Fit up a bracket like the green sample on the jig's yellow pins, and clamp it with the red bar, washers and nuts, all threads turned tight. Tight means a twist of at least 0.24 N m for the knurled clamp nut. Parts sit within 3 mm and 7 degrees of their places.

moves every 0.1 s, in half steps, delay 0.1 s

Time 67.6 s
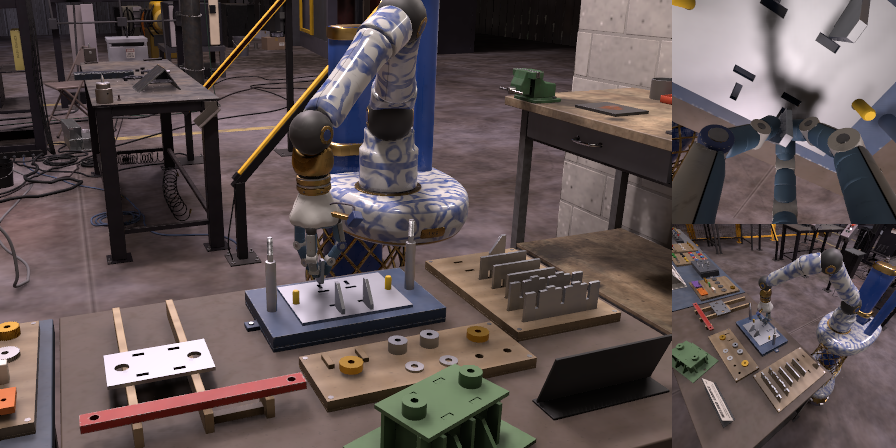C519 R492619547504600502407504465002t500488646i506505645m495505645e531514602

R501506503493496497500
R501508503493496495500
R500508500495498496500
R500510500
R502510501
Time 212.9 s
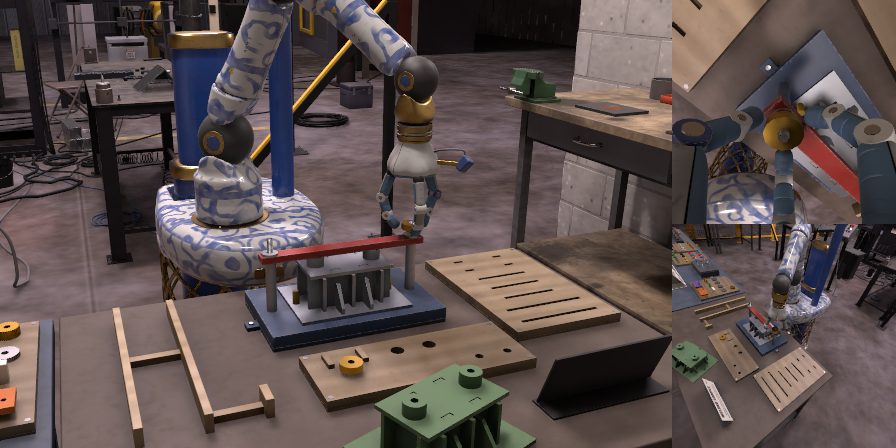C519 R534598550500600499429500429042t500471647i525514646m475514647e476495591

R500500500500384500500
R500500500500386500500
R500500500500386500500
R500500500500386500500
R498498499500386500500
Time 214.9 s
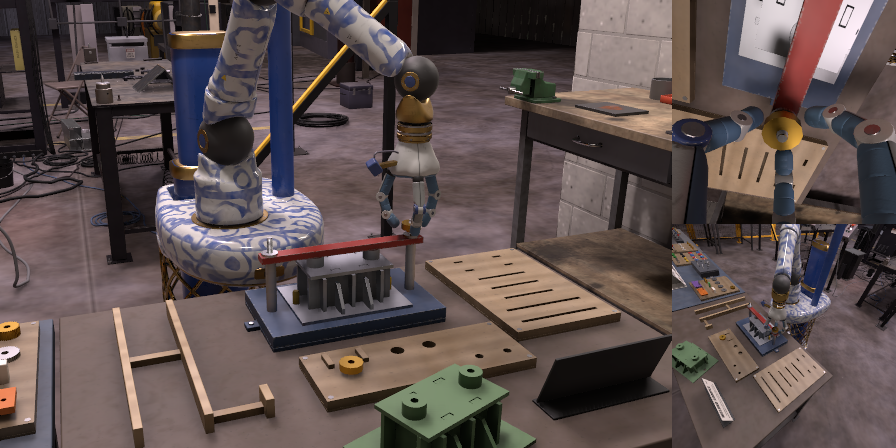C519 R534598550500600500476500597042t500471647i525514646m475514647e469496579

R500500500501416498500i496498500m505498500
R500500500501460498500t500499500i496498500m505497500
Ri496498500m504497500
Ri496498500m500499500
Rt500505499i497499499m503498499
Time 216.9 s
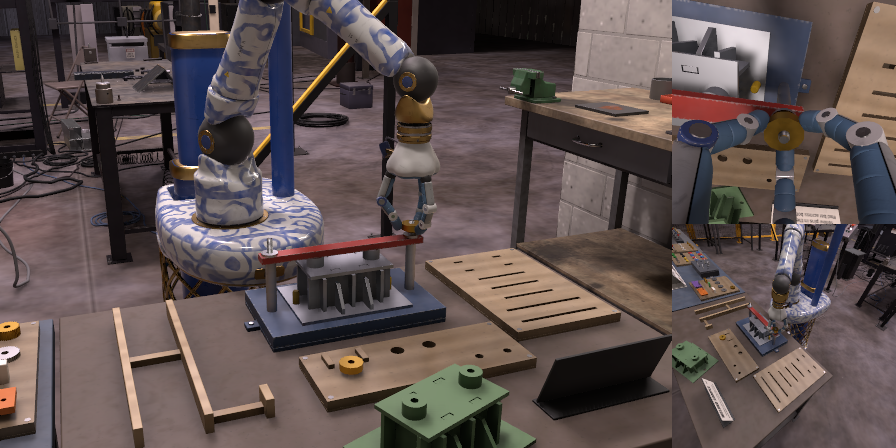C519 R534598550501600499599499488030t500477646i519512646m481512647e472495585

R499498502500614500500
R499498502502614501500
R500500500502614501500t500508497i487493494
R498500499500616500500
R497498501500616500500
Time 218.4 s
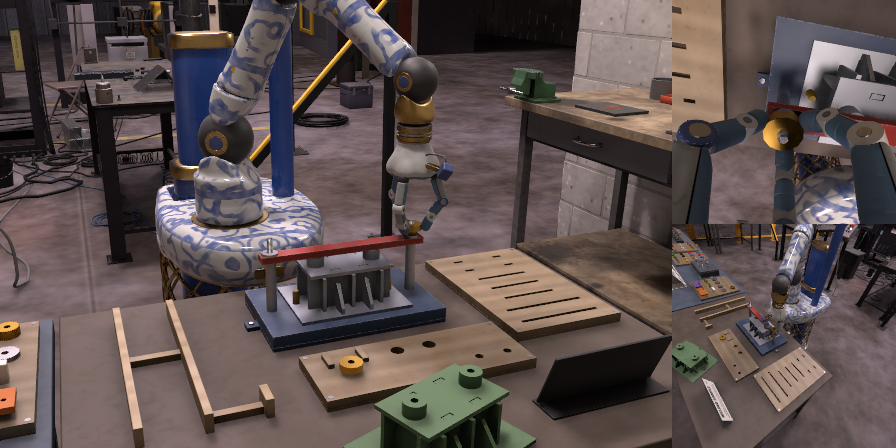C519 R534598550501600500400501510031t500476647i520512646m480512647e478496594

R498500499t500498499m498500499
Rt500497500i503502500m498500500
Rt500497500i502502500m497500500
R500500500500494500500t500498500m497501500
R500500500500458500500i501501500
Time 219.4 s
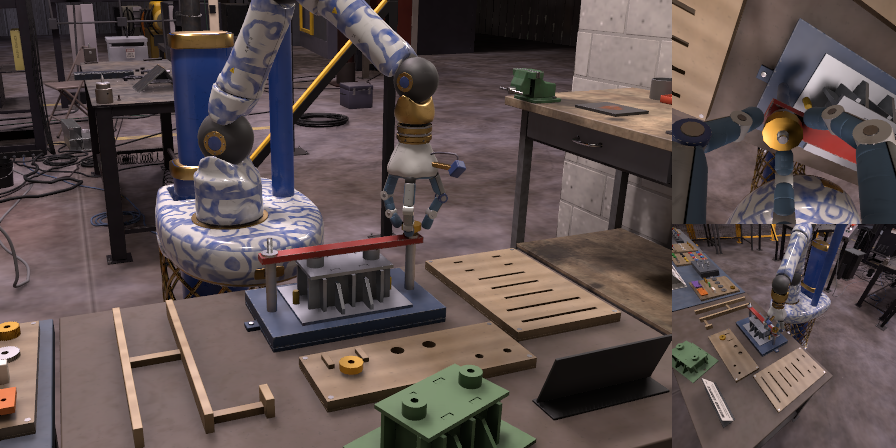C519 R534598550500600500409500458041t500471647i524514646m475514647e477496592

R500500500500386500500
R500500500500386500500
R500500500500386500500
R498500499500386500500
R498500499500386500500
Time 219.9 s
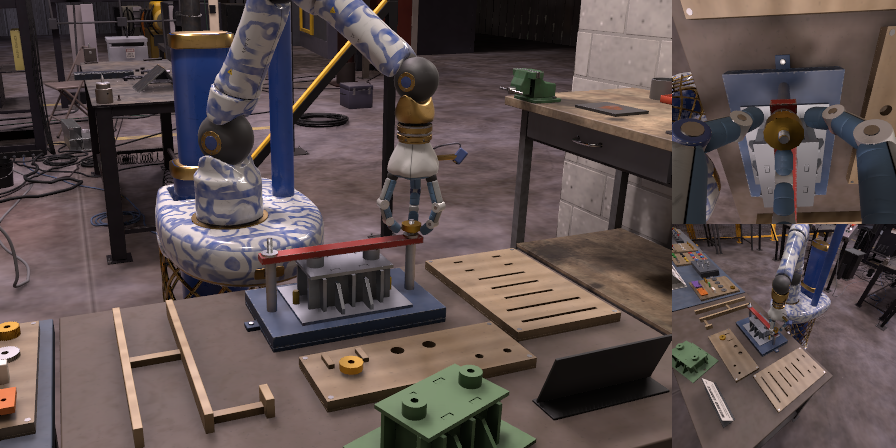C519 R534598550500600499490499400041t500471647i525515646m475514647e475495589

R499498502500386500500
R500498500500386500500
R500500500500386500500
R500500500500386500500
R500500500500386500500
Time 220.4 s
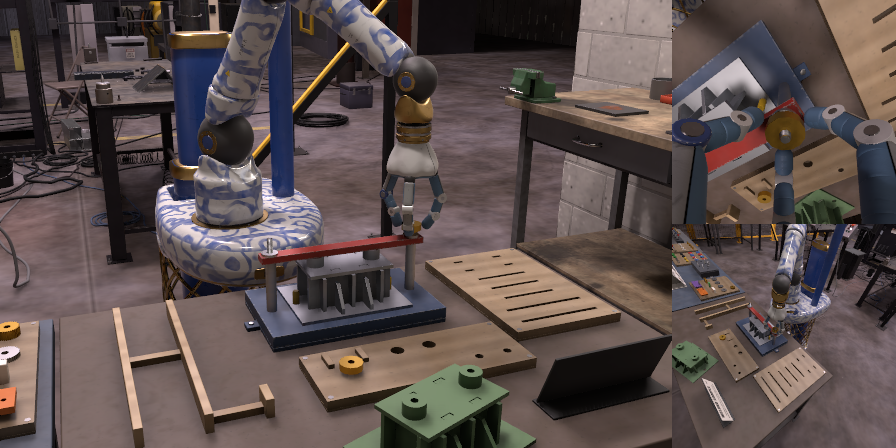C519 R534598550501600499581499441041t500471647i525515646m475514647e473495586

R500500500499386502500
R500500500499384502500e499502493
R500500500500384500500
R499500502500386500500
R500500500500386500500
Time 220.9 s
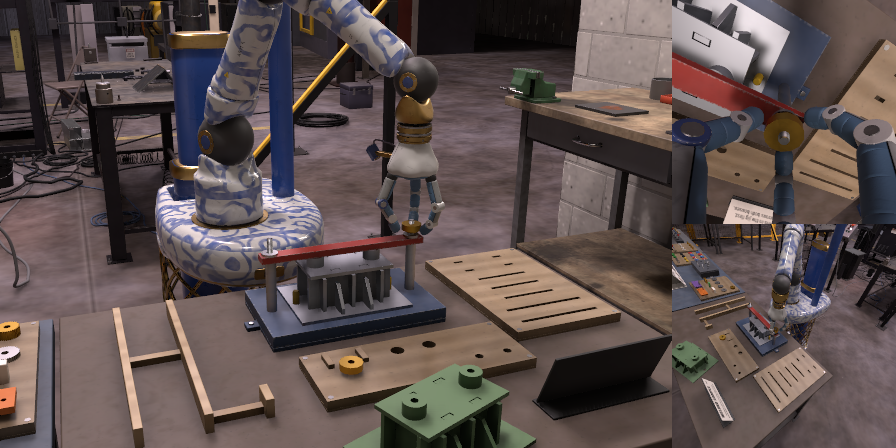C519 R534598550501600499591500541041t500471647i525515646m475514647e471496584

R500498500500386500500
R500498500500386500500
R499500502500386500500
R500500500500386500500
R498500499500386500500t500502500i499499500m502499500
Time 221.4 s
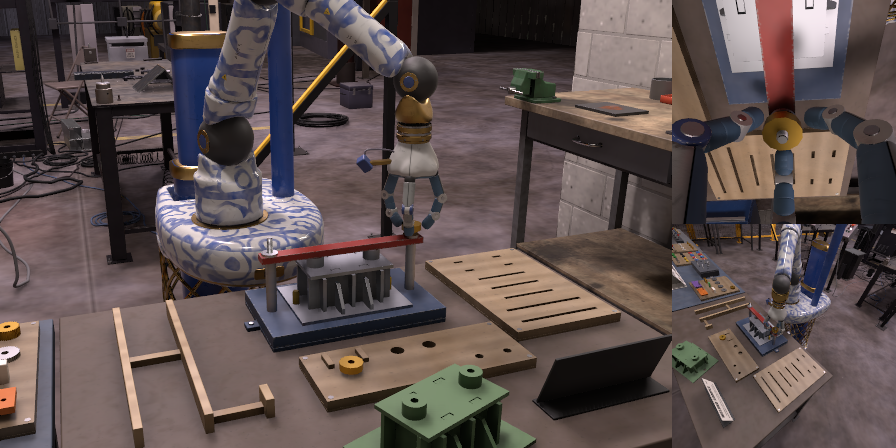C519 R534598550501600499512501599041t500471647i525515646m475514647e469496580

R498500499500386500500t500505500i496498500m504498500
R499500502500390500500
R500500500500426500500t500505500i496498500m504497500
Rt500500499i496497500m504497500
Ri496497500m504497500
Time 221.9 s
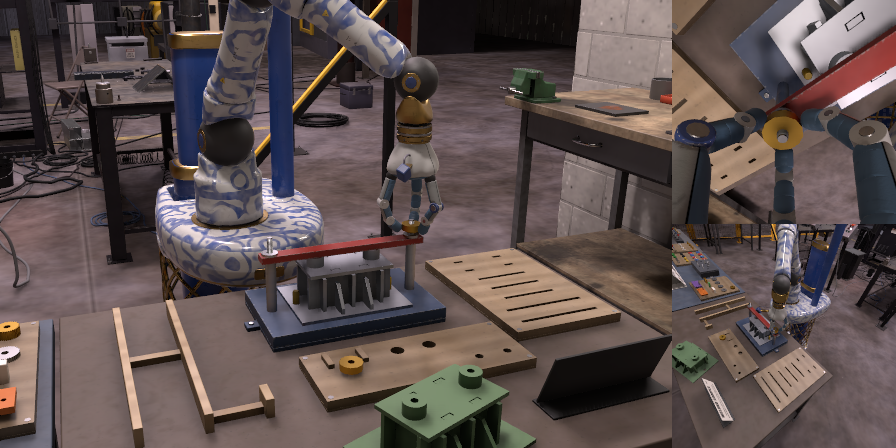C519 R534598550500600500427500569034t500474647i521513646m479512647e467497576

Rt500502499i500499499m501499499
R500500500500500500500t500507499i496498498m505498498
Rt500511497i491495495m510495495
R500500500500520500500t500512496i487493494m513493494
R499498502500564500500
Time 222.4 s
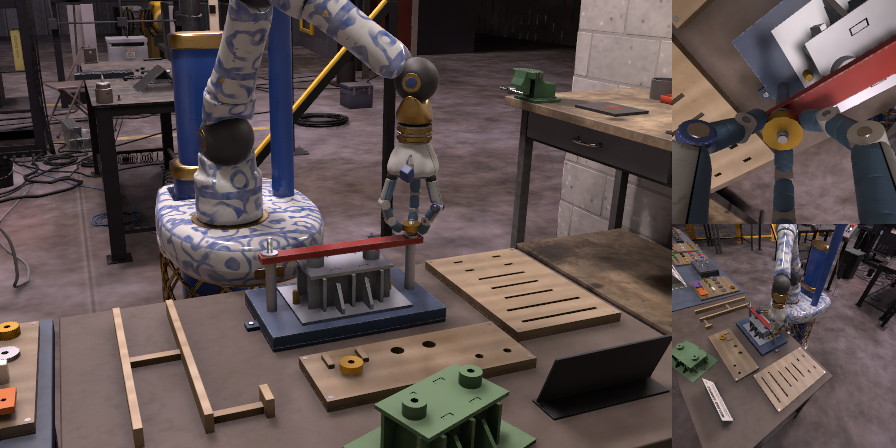C519 R534598550500600500426500567031t500476647i520512646m480511647e467497576

R499498502500600500500
R500498500500614500500i488494495m511492495
R498498499500616500500
R498498499500614500500
R498500499500614500500
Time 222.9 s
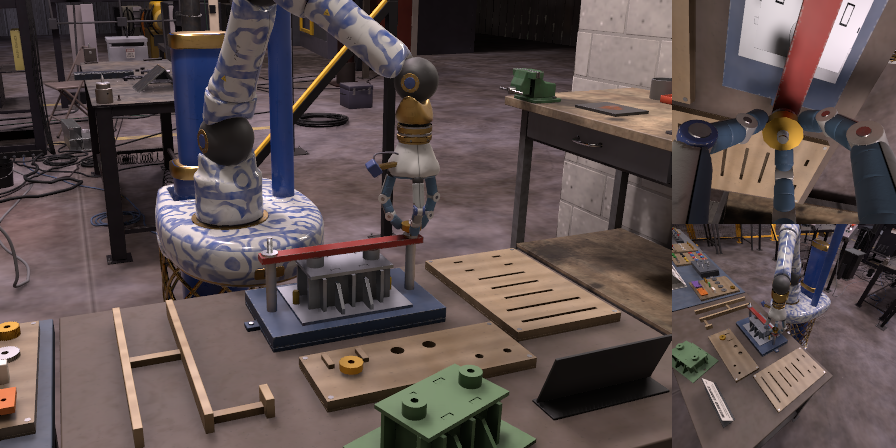C519 R534598550501600500499500600030t500476647i519511646m481511647e469496579

R498500499500614500500
R497498501502616501500
R497498501502616501500
R498500499500614500500
R498500499499614502500
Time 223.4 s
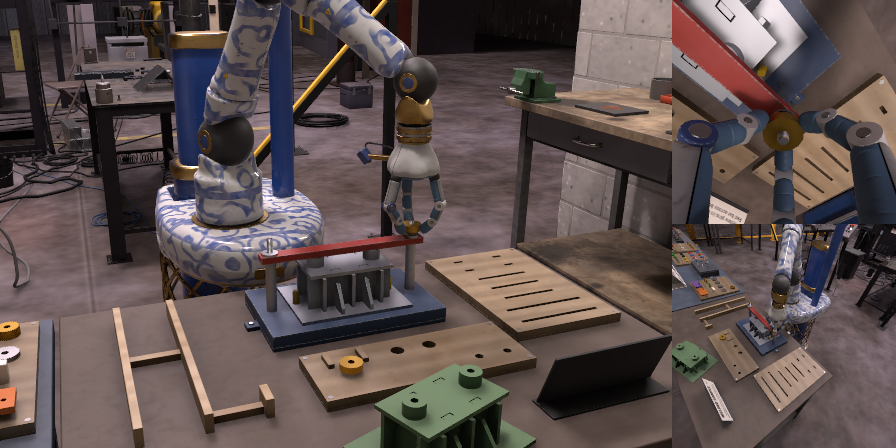C519 R534598550501600500586499552030t500477646i519512646m480511647e471496583

R497498501500616500500
R497500501500616500500
R497500501500614500500e512500518
R498498499502614501500i489491494m512491493
R498498499500614500500
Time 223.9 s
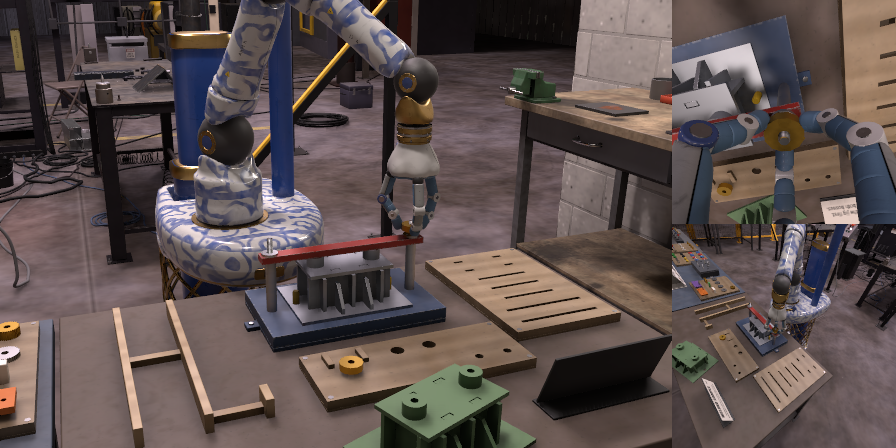C519 R534599550500600499588499452030t500477646i519513646m480512647e473495586

R498500499500616500500
R499498502500616500500
R499498502500614500500
R499498502500614500500
R500498500500614500500
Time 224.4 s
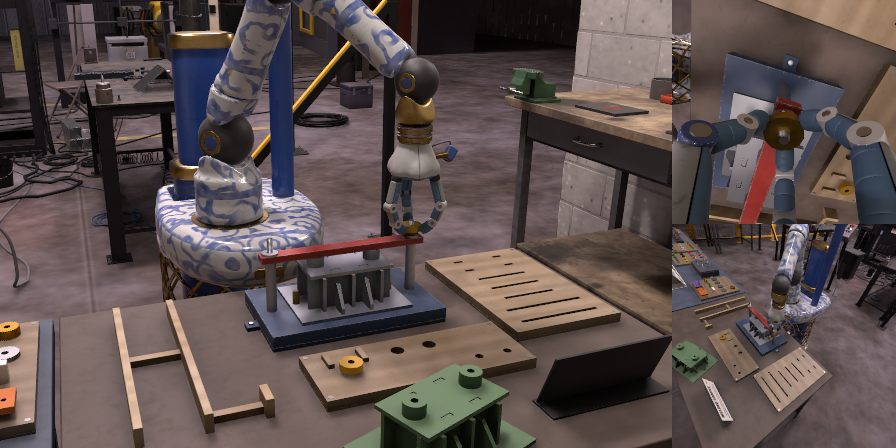C519 R534599550500600500503500400030t500477646i520512646m481512646e475496589

R500498500500614500500
R500498500498614499500i488493494m511491494
R500498500498614499500
R500498500500616500500
R500498500500616500500t500505498i493496497m506495497
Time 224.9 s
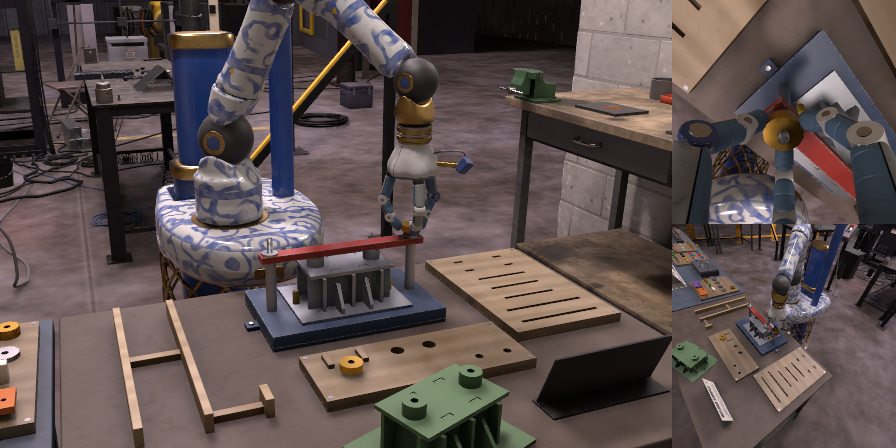C519 R534599550501600500416500446030t500477646i520512646m481511646e477496592

R500498500500614500500t500501500i499499500m501500500
R498498499500594500500t500499500i501500500m500501500
R501498498500550500500t500499500i502501500m499501500
Rt500498500m498500500
Rt500497500i502502500m498500500
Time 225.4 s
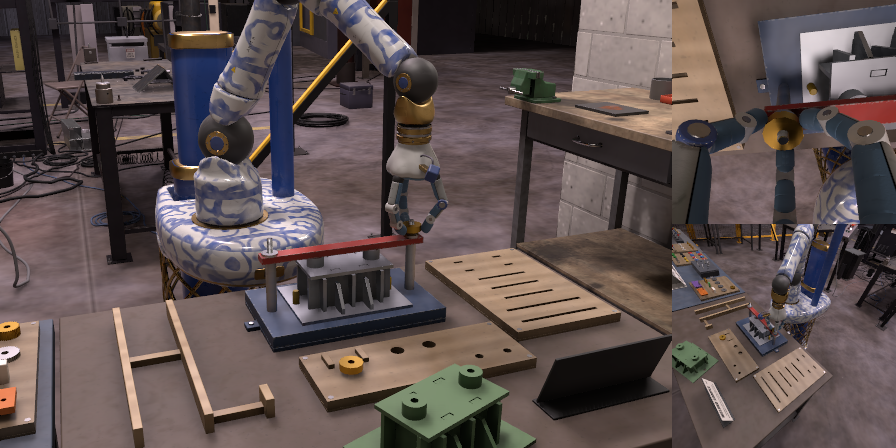C519 R534599550501600500404501527034t500475647i521512646m479514647e479496595

R498500499500500500500i502501500m497500499
Ri502501500
R500500500500492500500
R499500502500454500500m499501500
R499500502499412502500i501501500
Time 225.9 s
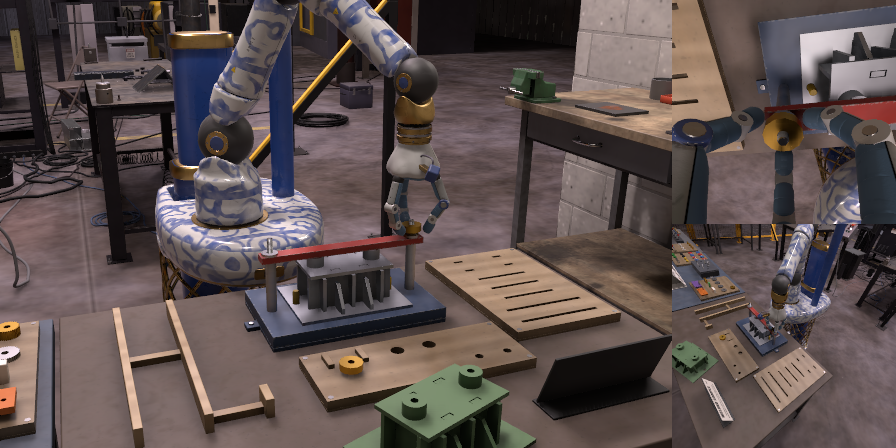C519 R534599550501600500403501522039t500472647i524514646m476514646e479496595

R500500500500390500500
R500500500500386500500
R500500500500386500500i501500500m499500500
R500498500500386500500
R500498500500386500500
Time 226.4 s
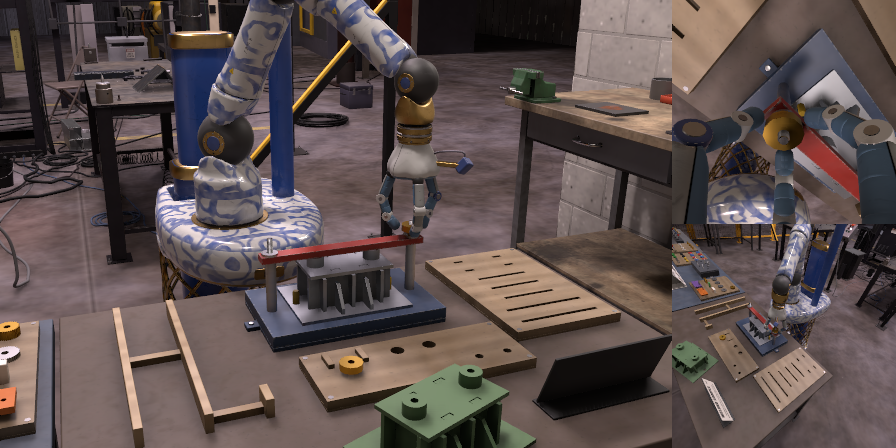C519 R534599550500600499428500431041t500472647i525514646m476514646e477496592

R498500499500386500500
R500500500500386500500
R500500500500386500500
R500500500502386501500
R500500500502384501500
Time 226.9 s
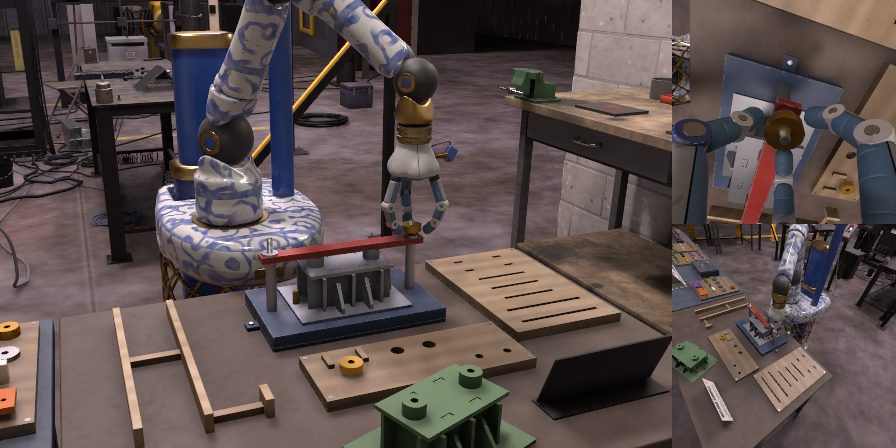C519 R534599550501600499523499403041t500472647i525514646m475514646e474495588

R500500500500384500500
R499498502500386500500
R499498502500386500500e497500497
R500500500500386500500
R500500500500386500500
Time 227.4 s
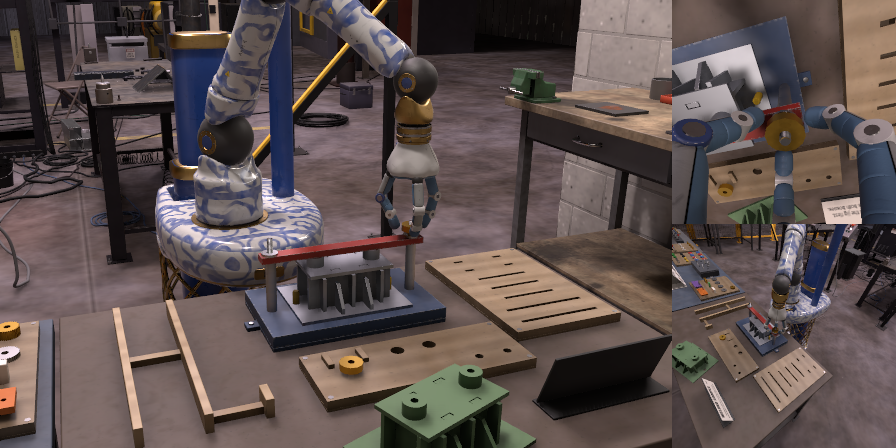C519 R534599550501600499596499471041t500472647i525514646m475514646e473495586

R500500500500386500500
R500500500500386500500
R500500500500386500500
R500500500500386500500
R500498500500386500500
